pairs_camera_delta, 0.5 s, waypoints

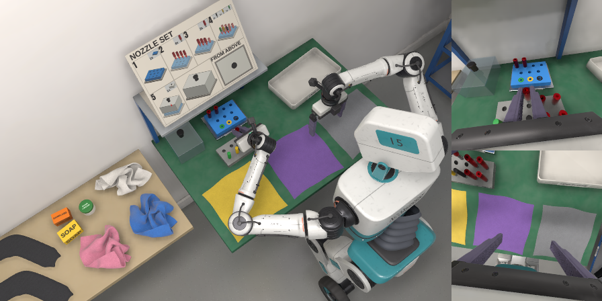R 390 -107 1814, 9 46 88, 81 -55 20, 128. L 47 -83 1926, -38 -23 89, 81 -55 20, 18. Base. Camera 1763, -9 -46 -88

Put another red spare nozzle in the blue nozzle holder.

R: position x=+0 y=+0 z=+0 | L: position x=-46 y=-99 z=+46 rotation rx=+0.1 ry=-0.1 rz=+0.0 grip=-7 | base forward=+0 left=+0 turn_left=+0.0
